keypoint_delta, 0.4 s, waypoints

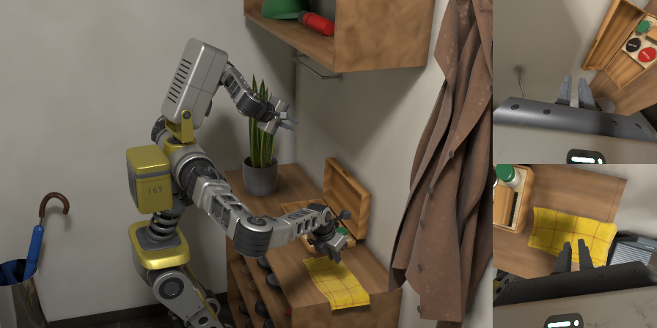R 261 952 1399, 32 90 29, 67 0 -74, 14. L 147 618 1684, 70 50 51, -46 86 -21, 14. Base. Camera 1054, 0 41 91, 100 1 0

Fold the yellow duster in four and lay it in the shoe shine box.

R516491548489516463470517451 L499428527494464542485459537 B500500500
